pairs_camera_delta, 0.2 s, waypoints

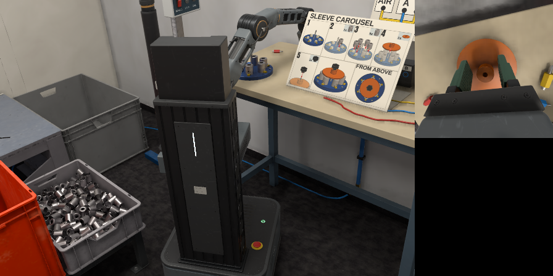R 499 -426 1966, 39 61 69, 68 31 -66, 50. Base. Camera 1543, -9 -86 -50

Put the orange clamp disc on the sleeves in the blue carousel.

position x=+0 y=+4 z=+2 rotation rx=-0.3 ry=-0.6 rz=-0.6 grip=-40 | base forward=+0 left=+0 turn_left=-0.1
